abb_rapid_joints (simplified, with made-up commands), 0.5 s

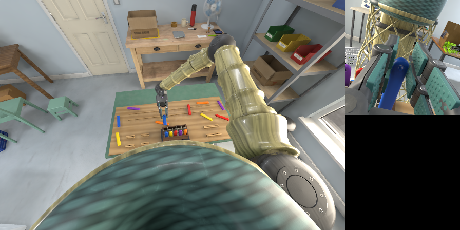R joints 96 19 40 87 -6 -105 39, 535 -74 230, -99 12 0, 12 99 1, 21. Torso joints 834. Base. Head -15 57. Camera 118 -19 849, 53 -14 -83, -26 -97 0
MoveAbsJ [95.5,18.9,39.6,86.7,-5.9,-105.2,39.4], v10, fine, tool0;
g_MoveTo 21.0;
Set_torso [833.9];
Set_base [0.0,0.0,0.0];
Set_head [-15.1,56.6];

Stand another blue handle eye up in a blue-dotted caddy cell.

MoveAbsJ [97.5,24.2,38.4,96.2,-3.8,-91.4,41.3], v100, fine, tool0;
g_MoveTo 0.0;
Set_torso [832.2];
